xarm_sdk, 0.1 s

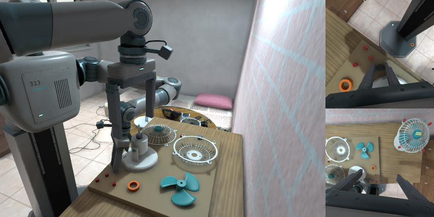R 597 -37 362, 0 0 -100, 0 -100 0, 128. L 397 54 44, -13 -17 -98, -82 57 1, 36. Base. Camera 889 -386 611, -46 78 -41, 85 52 3
right.set_servo_cartesian([596.5, -36.7, 362.5, -180.0, 0.1, 0.0])
right.set_gripper_position(850)
left.set_servo_cartesian([396.9, 53.6, 44.0, 179.5, -12.5, -124.4])
left.set_gripper_position(238)
base.move(0.0, 0.0, 0.0)

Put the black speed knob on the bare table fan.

right.set_servo_cartesian([596.5, -36.5, 362.4, -180.1, 0.1, 0.0])
left.set_servo_cartesian([397.1, 53.8, 44.7, 179.4, -10.9, -124.4])
base.move(-0.2, -0.1, 0.0)
